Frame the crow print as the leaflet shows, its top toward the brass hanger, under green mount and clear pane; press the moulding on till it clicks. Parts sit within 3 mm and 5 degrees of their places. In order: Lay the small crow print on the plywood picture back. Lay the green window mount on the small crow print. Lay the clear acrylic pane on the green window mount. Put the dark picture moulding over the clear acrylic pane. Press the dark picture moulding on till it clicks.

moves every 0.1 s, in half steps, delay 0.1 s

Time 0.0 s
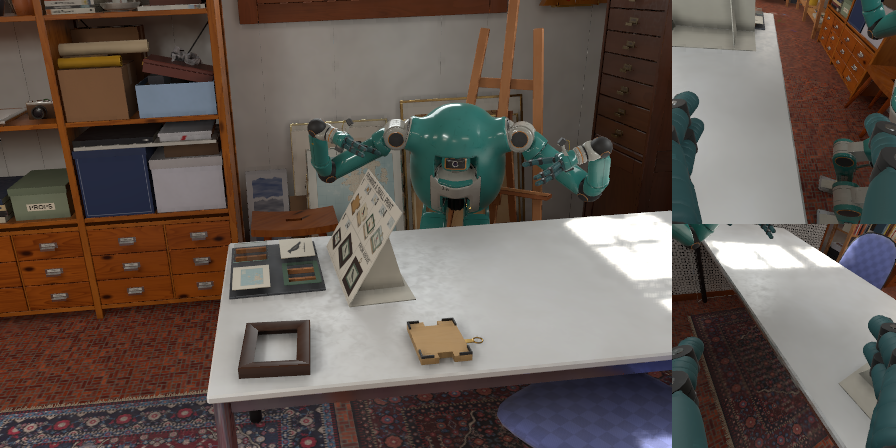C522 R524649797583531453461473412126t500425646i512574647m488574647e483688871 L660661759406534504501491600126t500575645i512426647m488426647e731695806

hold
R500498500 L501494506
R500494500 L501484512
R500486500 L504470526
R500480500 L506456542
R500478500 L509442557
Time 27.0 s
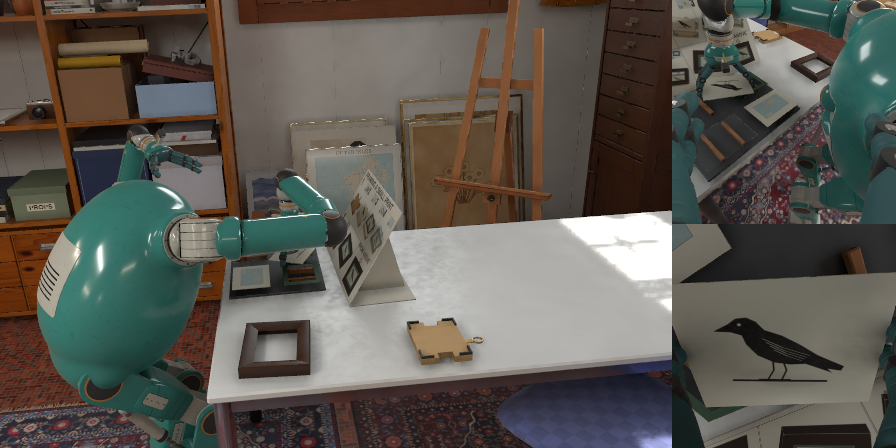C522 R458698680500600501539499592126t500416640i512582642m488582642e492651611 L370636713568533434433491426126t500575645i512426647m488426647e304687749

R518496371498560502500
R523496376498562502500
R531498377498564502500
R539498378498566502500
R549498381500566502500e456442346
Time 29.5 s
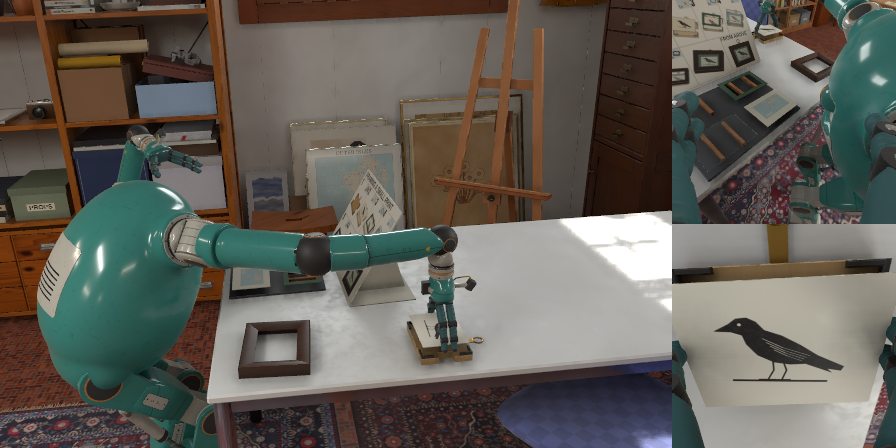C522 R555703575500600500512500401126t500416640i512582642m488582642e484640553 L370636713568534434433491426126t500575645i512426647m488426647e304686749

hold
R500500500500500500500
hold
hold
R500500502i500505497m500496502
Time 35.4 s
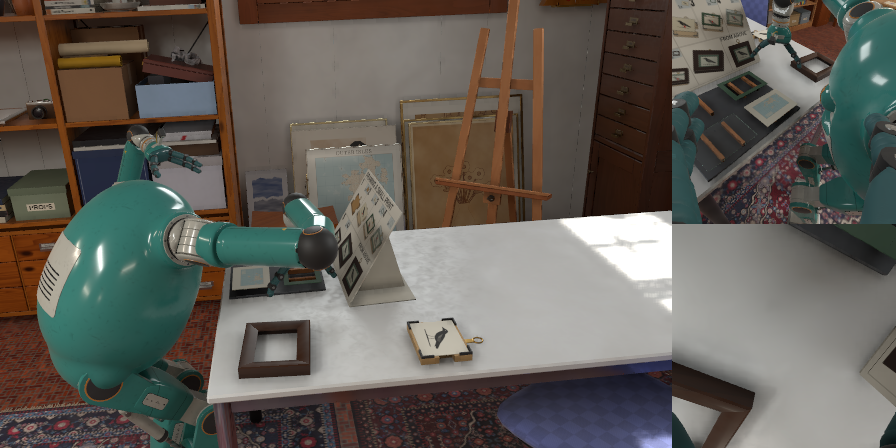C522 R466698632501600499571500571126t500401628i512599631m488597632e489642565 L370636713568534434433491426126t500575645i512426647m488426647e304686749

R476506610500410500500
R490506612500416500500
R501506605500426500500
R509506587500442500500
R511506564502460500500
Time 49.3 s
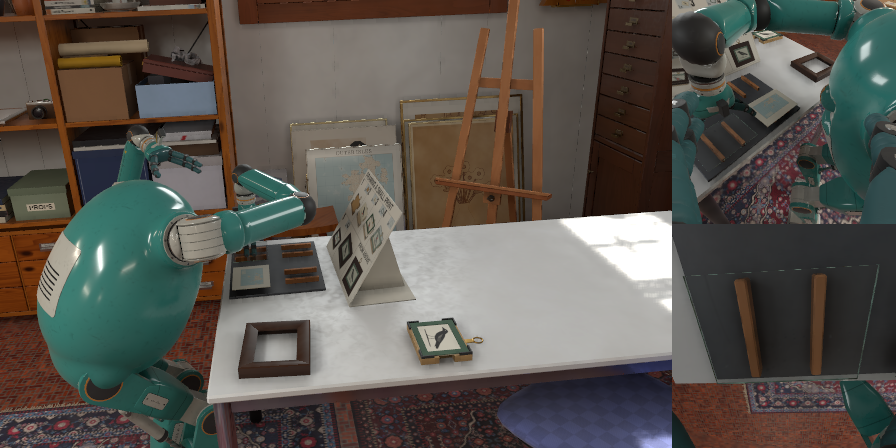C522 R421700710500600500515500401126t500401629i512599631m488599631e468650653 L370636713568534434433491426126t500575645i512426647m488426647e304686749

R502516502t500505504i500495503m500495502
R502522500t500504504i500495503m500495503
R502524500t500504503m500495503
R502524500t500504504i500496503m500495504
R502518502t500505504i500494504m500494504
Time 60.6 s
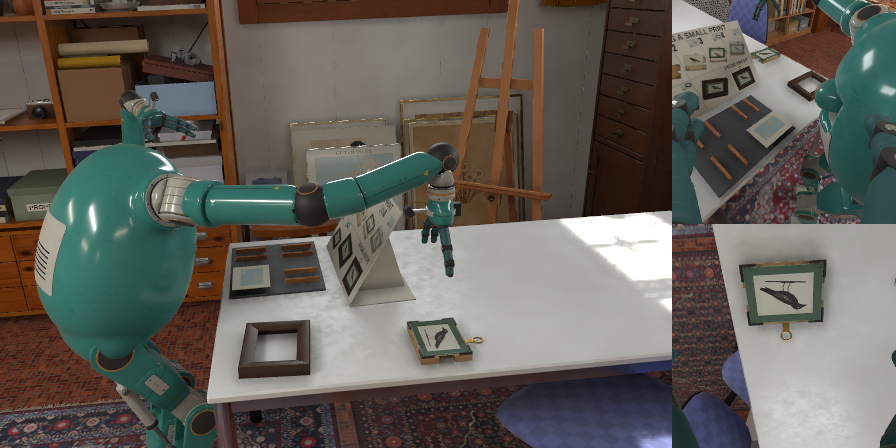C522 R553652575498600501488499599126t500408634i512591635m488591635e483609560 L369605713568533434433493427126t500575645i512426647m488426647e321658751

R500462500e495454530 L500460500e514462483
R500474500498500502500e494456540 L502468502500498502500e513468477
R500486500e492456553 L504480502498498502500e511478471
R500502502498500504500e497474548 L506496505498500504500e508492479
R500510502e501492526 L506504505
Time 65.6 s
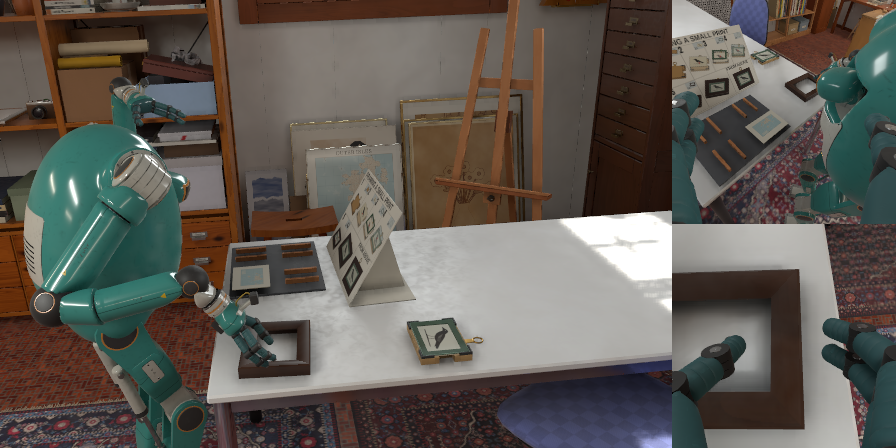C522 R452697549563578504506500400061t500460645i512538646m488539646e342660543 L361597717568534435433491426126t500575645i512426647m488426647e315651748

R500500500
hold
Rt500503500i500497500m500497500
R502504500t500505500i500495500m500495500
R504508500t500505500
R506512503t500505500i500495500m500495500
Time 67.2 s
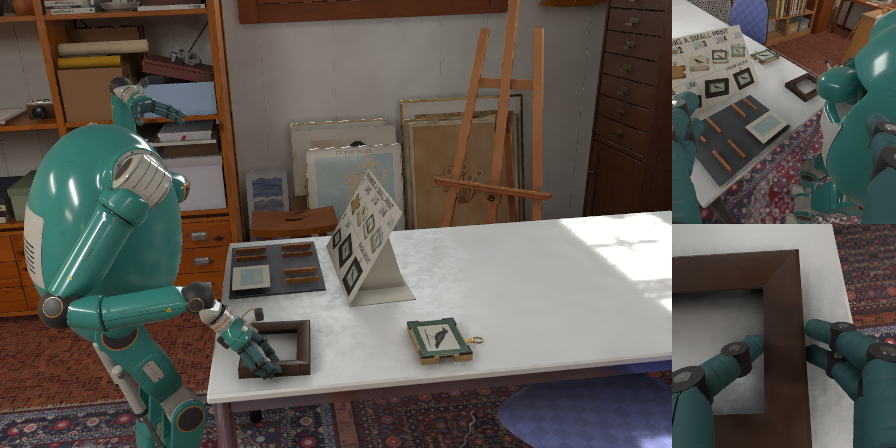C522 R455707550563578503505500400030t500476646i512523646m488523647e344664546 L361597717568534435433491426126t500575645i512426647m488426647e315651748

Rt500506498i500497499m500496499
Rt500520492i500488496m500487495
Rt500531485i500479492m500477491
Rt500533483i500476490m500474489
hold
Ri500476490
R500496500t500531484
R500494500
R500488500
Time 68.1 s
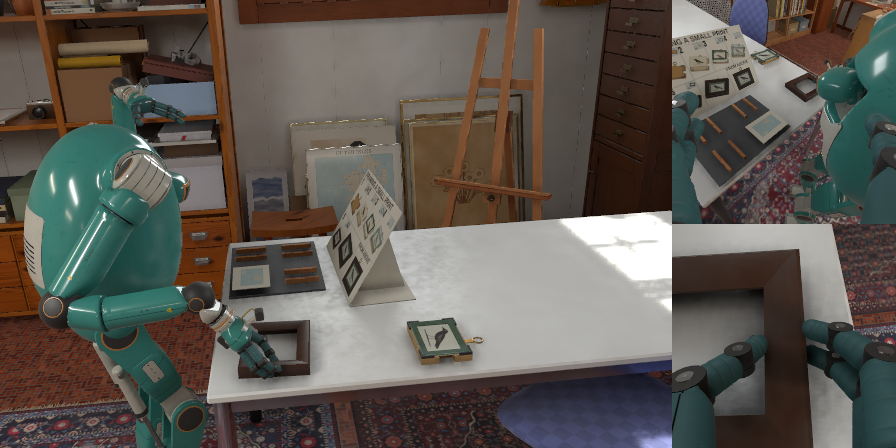C522 R455706550563578503505500400025t500479645i512522646m488522646e344664546 L361597717568534435433491426126t500575645i512426647m488426647e315651748

R500480500
R504472496
R509466491
R521462478502500500500
R534462464
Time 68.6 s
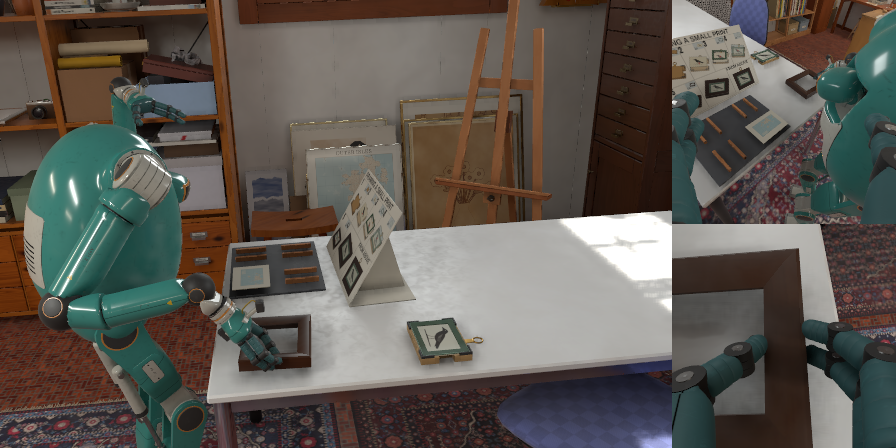C522 R457699548563578503505500400025t500479645i512521646m488522646e347663541 L361597717568534435433491426126t500575645i512426647m488426647e315651749

R553468446
R566476433
R579484425502498500500
R588488421
R597490425500498500500e595480446
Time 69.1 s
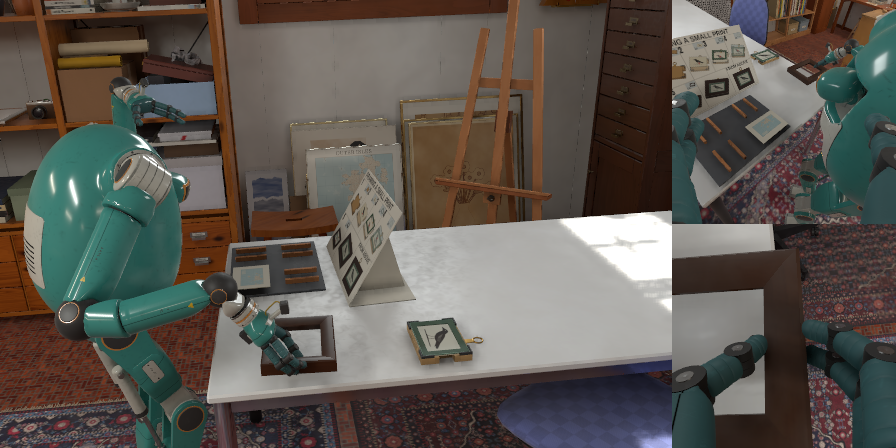C522 R476693530562578504506501400025t500479645i512521646m488522646e366660525 L361597717568534435433491426126t500575645i512426647m488426647e315651748

R601490431
R607490444500498498500
R609494460
R613496483500498500500
R614498503
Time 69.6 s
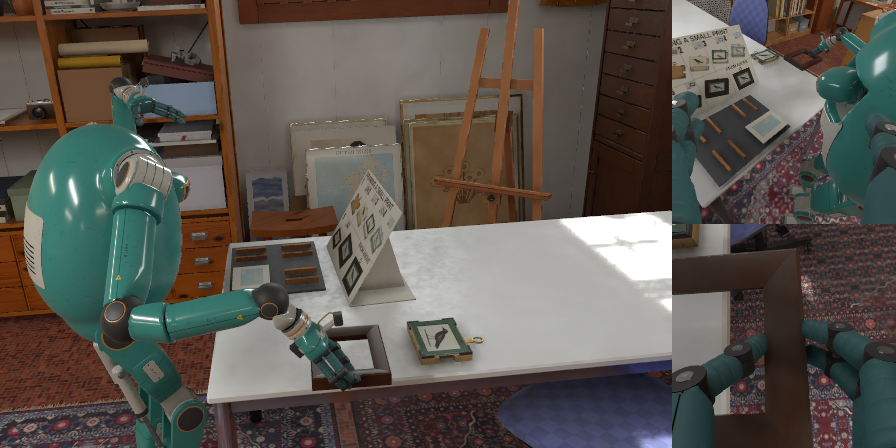C522 R505692517563578506509501400025t500479645i512521646m488522646e395656519 L361597717568534435433491426126t500575645i512426647m488426647e315651748

R614500527500498500500
R609502547
R601504564
R596506575500498498500
R589506585
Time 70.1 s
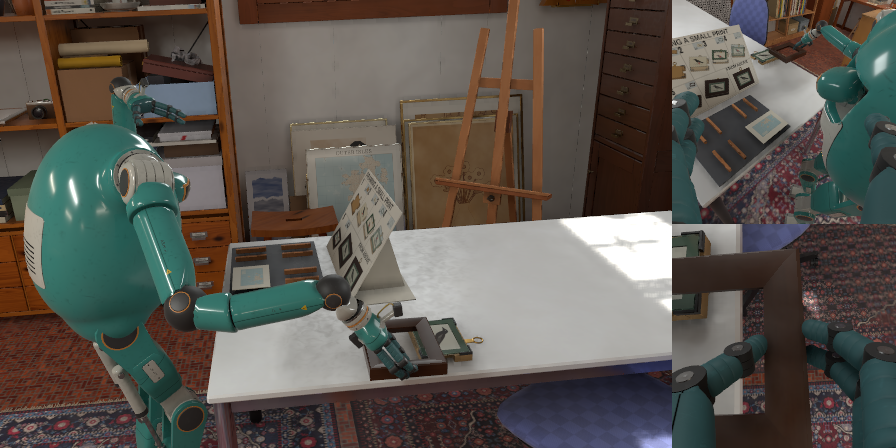C522 R534693530563578507510500401025t500479645i512521646m488522646e424655528 L361597717568534435433491426126t500575645i512426647m488426647e315651748

R583508588500498500500
R573508585
R562510576
R546510560
R533510544502498500500
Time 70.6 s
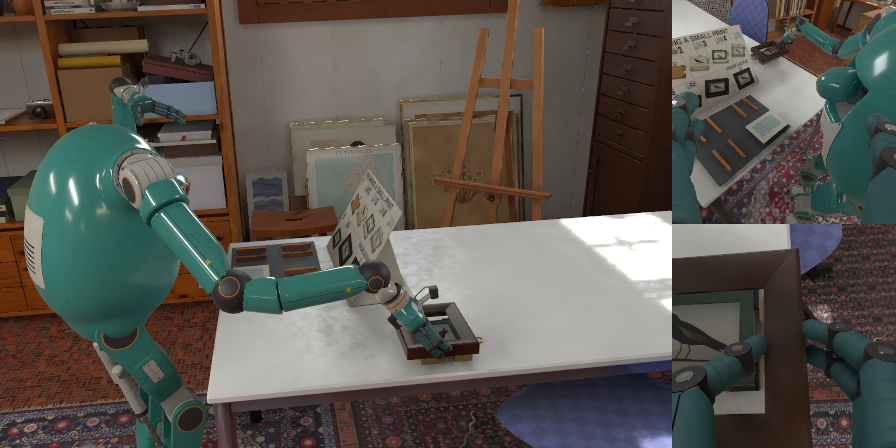C522 R553696550562578507511500401025t500479645i512521645m488522646e442654544 L361597717568534435433491426126t500575645i512426647m488426647e315651748

R519510526
R509508513
hold
hold
hold
R500498500
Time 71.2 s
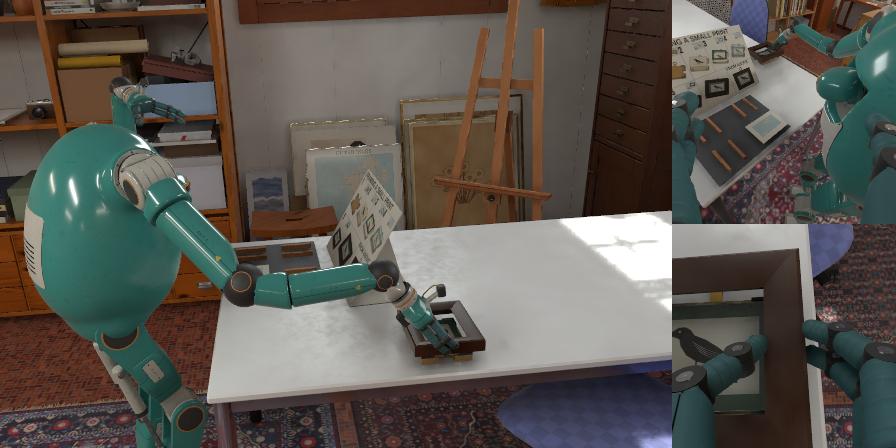C522 R555698554562578508512500401025t500479645i512521645m488522646e445654547 L361597717568534435433491426126t500575645i512426647m488426647e315651748

hold
R500500500
R500504500504500500500
R498510500
R498514498504500502500
R498518498
R500514500500500500500
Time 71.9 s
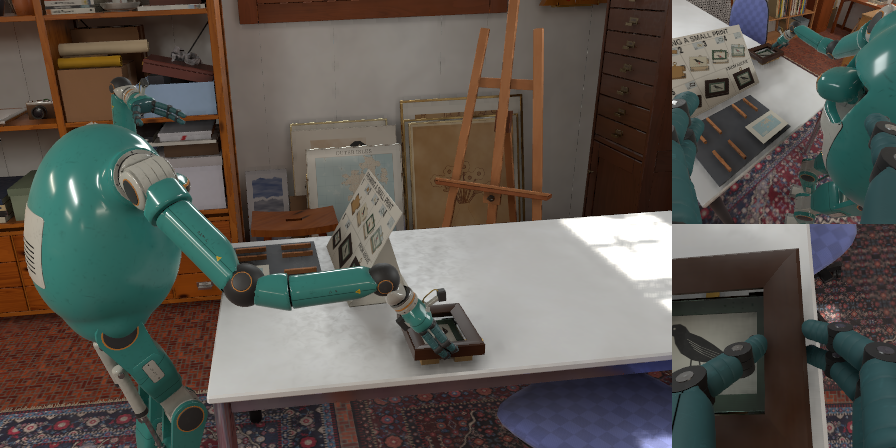C522 R555701554561578509512502401025t500479645i512521645m488522646e445654548 L361597717568534435433491426126t500575645i512426647m488426647e315651748

R500514502498500500500
R500512502496500500500
R500510502
R498506500498500500500
R498506500
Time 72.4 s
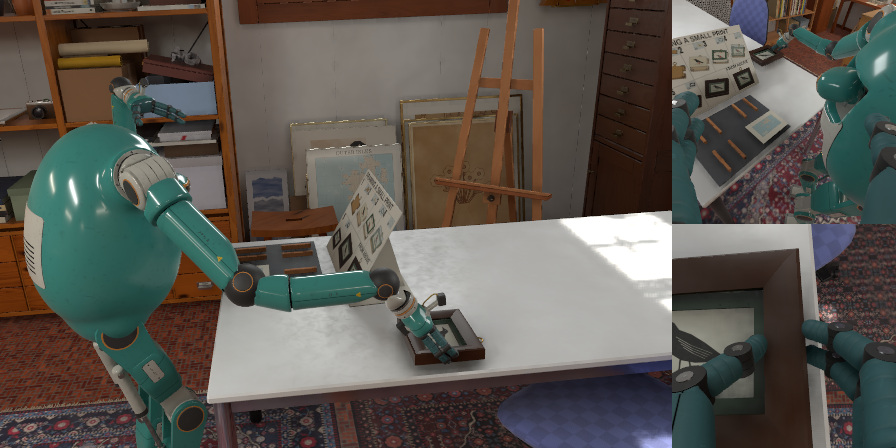C522 R555703554562578507512499401025t500479645i512521645m488522646e445655549 L361597717568534435433491426126t500575645i512426647m488426647e315651748

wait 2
Rt500518493i500486496m500485495
Rt500502500i500499500m500498500
Rt500499500i500501500m500501500
Rt500498500i500502500m500502500
R500508500t500497500i500503500m500503500
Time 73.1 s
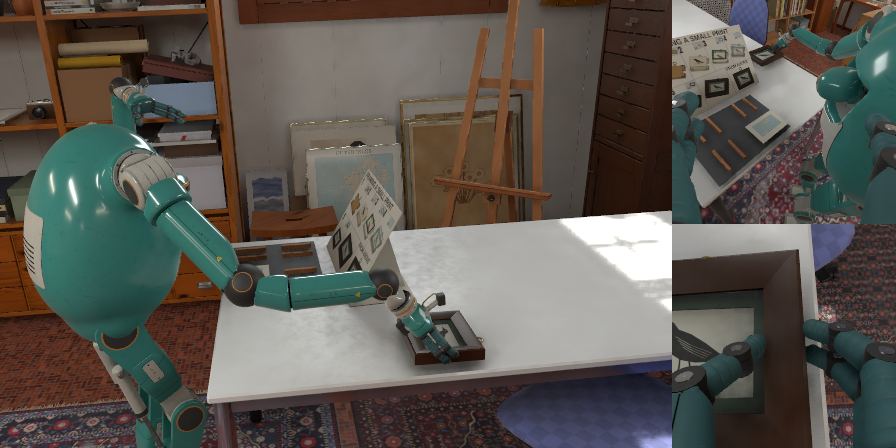C522 R555703554562578507512499401029t500477645i512523646m488524646e445655549 L361597717568534435433491426126t500575645i512426647m488426647e315651748

Rt500492500i500507500m500507500
Rt500480500i500516500m500516500
Rt500468500i500522500m500522500
R498506500498500502500t500468499m500517500
Rt500474498i500510500
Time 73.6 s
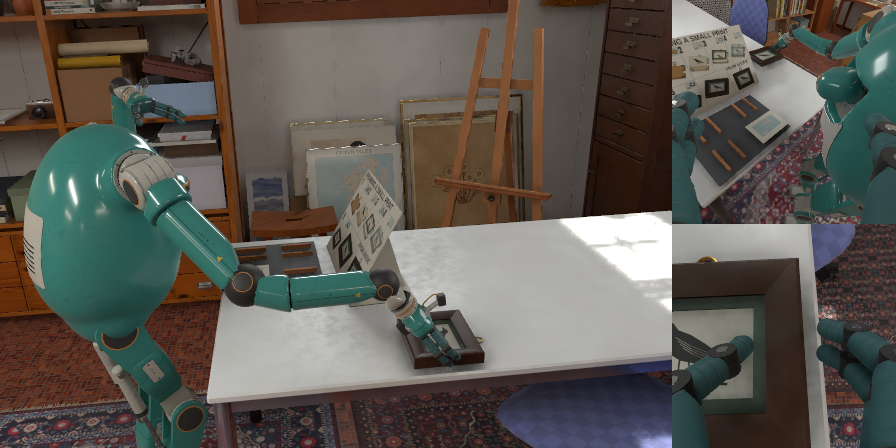C522 R556703554562578507512499401069t500456645i512541646m488542647e445655549 L361597717568534435433491426126t500575645i512426647m488426647e315651748

hold
Rt500493499
R500500502t500499500
R500496502t500504501
R500486502t500507501e499498488
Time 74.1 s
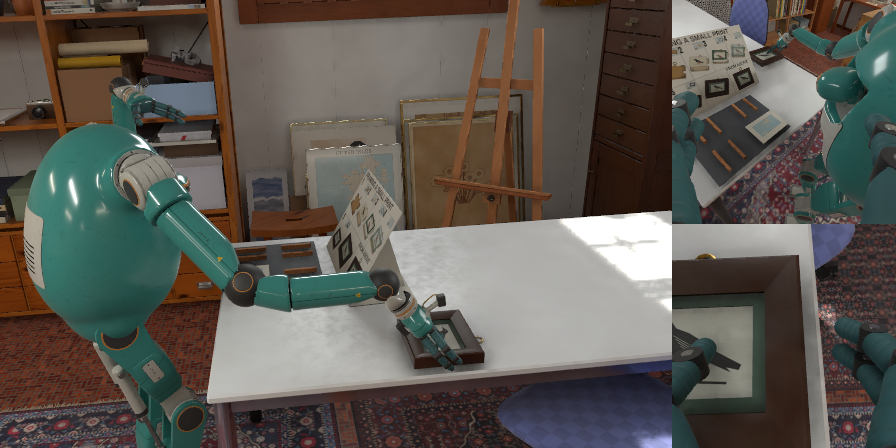C522 R555704554561579506512499401093t500437643i512547646m488547647e445655549 L361597717568534435433491426126t500575645i512426647m488426647e315651748

R500476504t500510502e498496486
R498474516500500498500t500510502
R500472532498498496500
R497484546498496496500t500504500
R496488556499494494500t500502500
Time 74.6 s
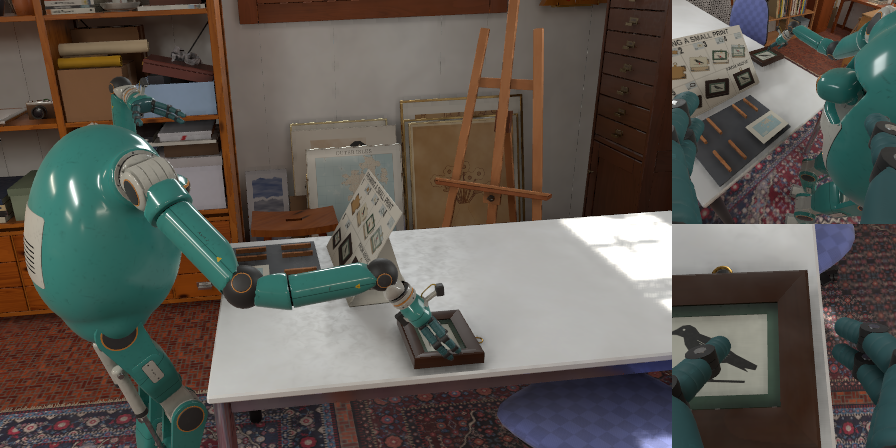C522 R555698559563578506513497401081t500449646i512547646m488548647e444656548 L361597717568534435433491426126t500575645i512426647m488426647e315651749

R495492562499494494500
R495496560498496496500
R496496550498496496500
R498496536498496496500
R498498520
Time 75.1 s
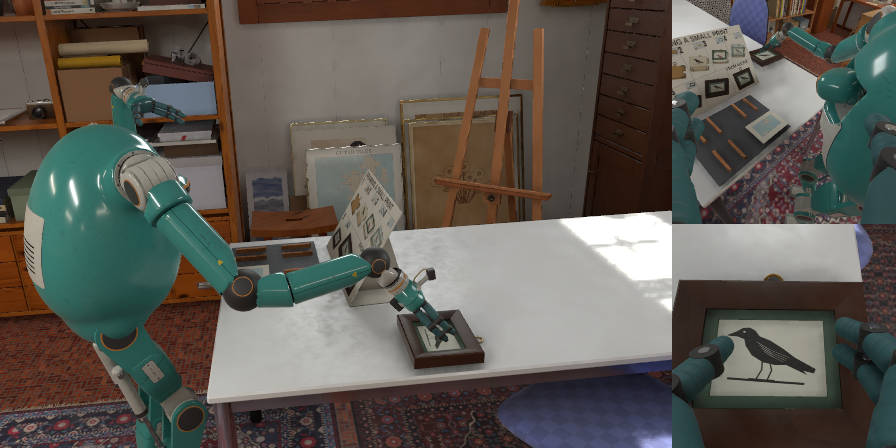C522 R554696574566575508517495402080t500450646i512547646m488548647e443660552 L361597717568534435433491426126t500575645i512426647m488426647e315651749

R499500508
hold
hold
hold
Rt500497501i500504501m500504501
Rt500489502i500512502m500512502
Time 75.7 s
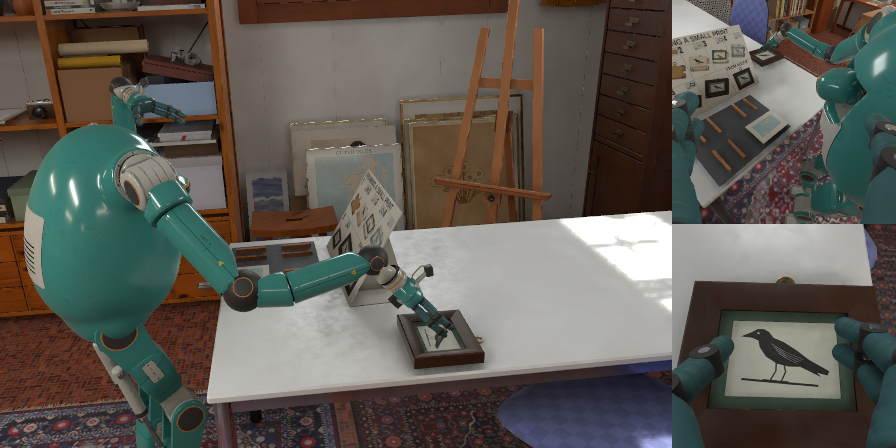C522 R554696575567574508518495402081t500450646i512548647m488548647e443660553 L361597717568534435433491426126t500575645i512426647m488426647e315651749

Rt500482501i500519501m500516501
Rt500479499i500517500m500521499
Rt500487499i500515498
Rt500492499
Rt500497499i500505499
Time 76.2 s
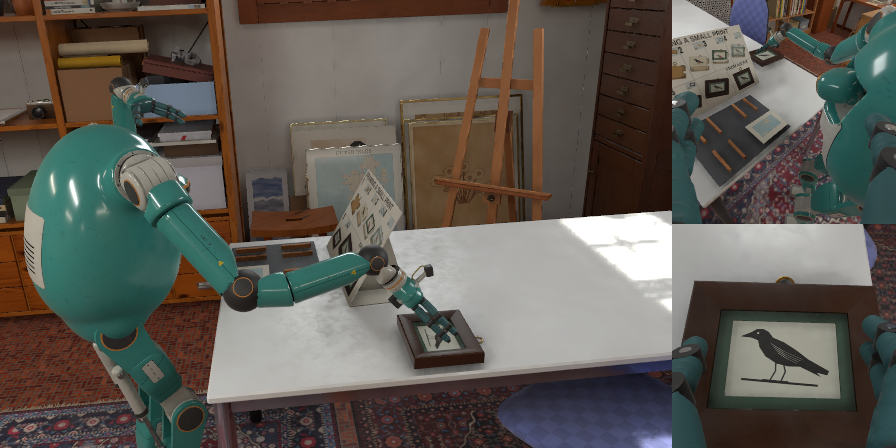C522 R554696575567574508518495402126t500426646i512572647m488573647e443660553 L361597717568534435433491426126t500575645i512426647m488426647e315651749

Rm500501500
hold
R500504500
R500510500
R500518502
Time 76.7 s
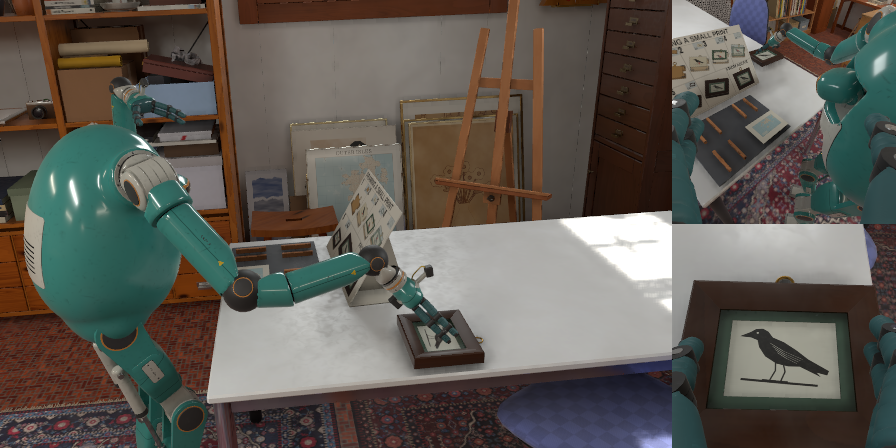C522 R554697575566574508518495402126t500425645i512574646m488574647e443660553 L361597717568534435433491426126t500575645i512426647m488426647e315651749

R500522502
R500522500
R500520498
R500516500
R498520500
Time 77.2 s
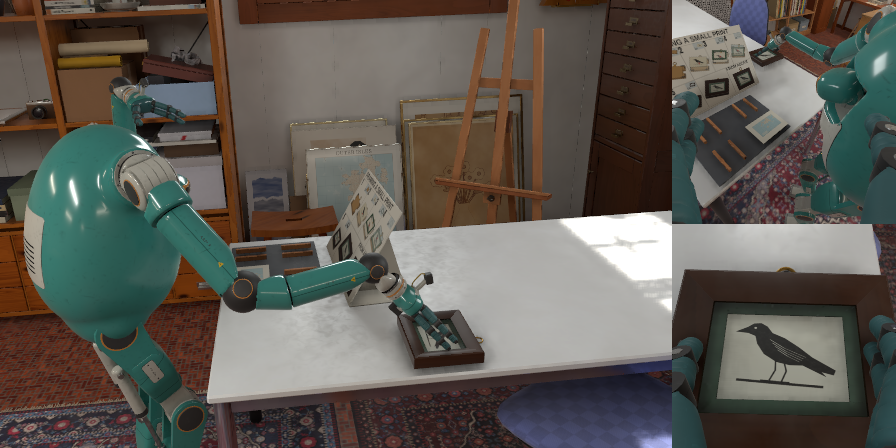C522 R554701575567574509518495402126t500425645i512574646m488574647e442661554 L361597717568534435433491426126t500575645i512426647m488426647e315651749

R498526500
R498530500
R498532500t500500501
R498534500
hold
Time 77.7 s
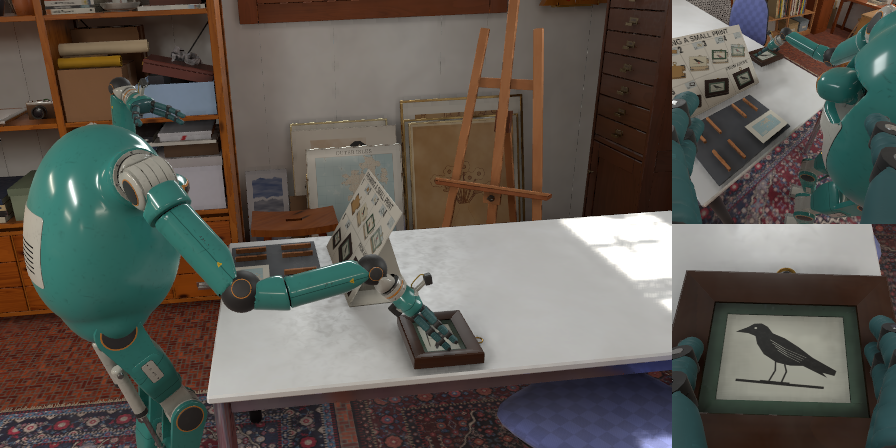C522 R554701575568573509518496402126t500425646i512574646m488574647e442661554 L361597717568534435433491426126t500575645i512426647m488426647e315652749

hold
R498528500
R498522500t500500499m500499500
R498512500
R498498502
R492474501t500500499
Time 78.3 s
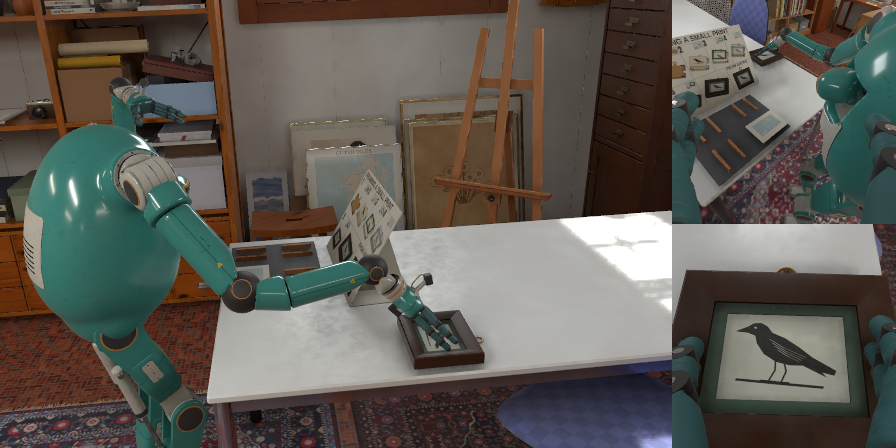C522 R554701575567574509518496402126t500425645i512574646m488574646e442661554 L361597717568534435433491426126t500575645i512426647m488426647e315652749

R484450498e495488477
R476430497t500499500e492486467
R470426497e490486467
R468432496
R472434495
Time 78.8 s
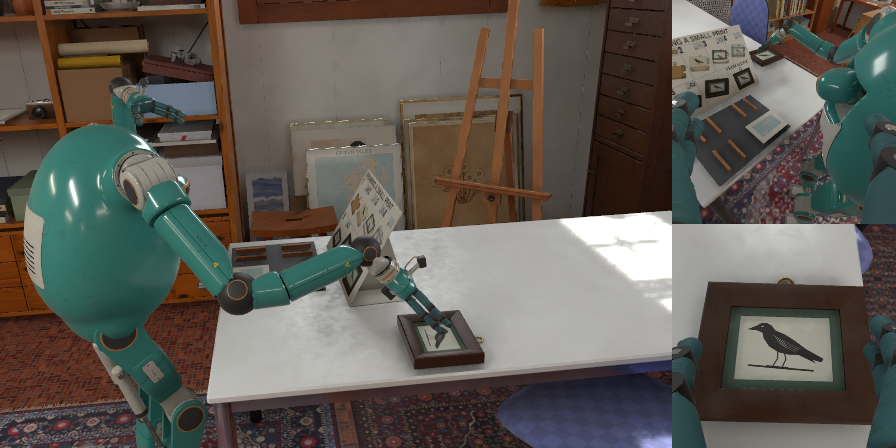C522 R548686575567574508518495402126t500424645i512574646m488574646e440658546 L361597717568534435433491426126t500575645i512426647m488426647e315651749

R476456497
R484472498
R494486499
hold
hold
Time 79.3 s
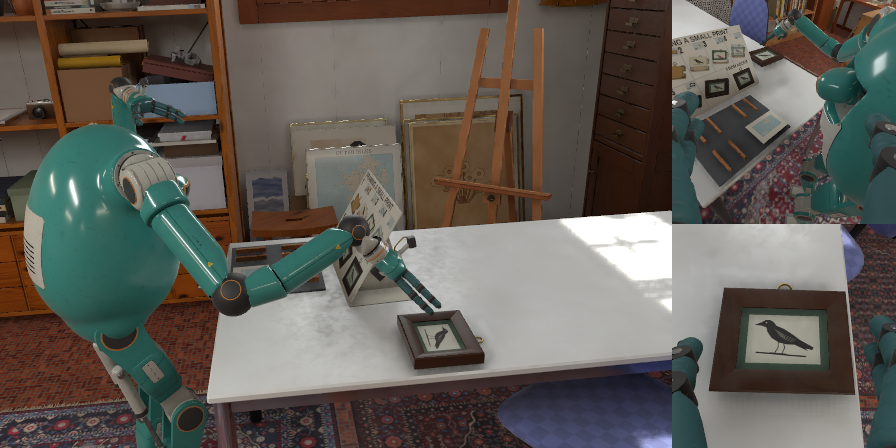C522 R543677574567574508518495402126t500424645i512574646m488574646e439657544 L361597717568534435433491426126t500575645i512426647m488426647e315651749

hold
hold
hold
hold
hold
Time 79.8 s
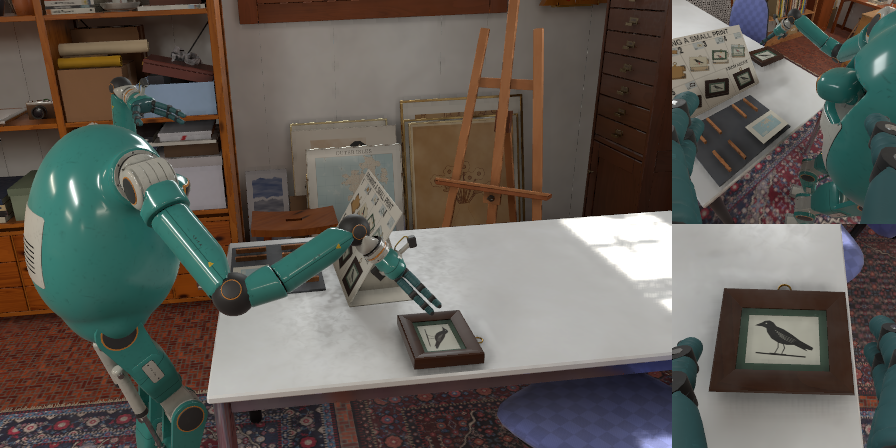C522 R544677574567574508518495402126t500424645i512574646m488574646e439657544 L361597717568534435433491426126t500575645i512426647m488426647e315651749

hold
hold
hold
hold
hold
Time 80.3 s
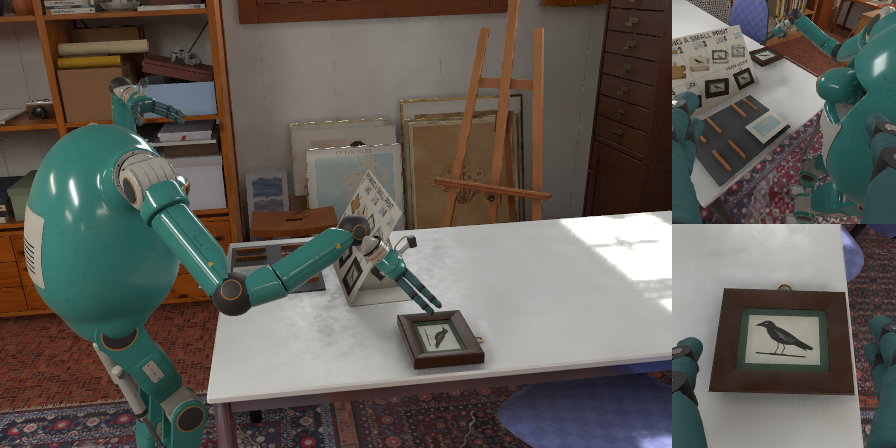C522 R544677574567574508518495402126t500424645i512574646m488574646e439657544 L361597717568534435433491426126t500575645i512426647m488426647e315651749

done
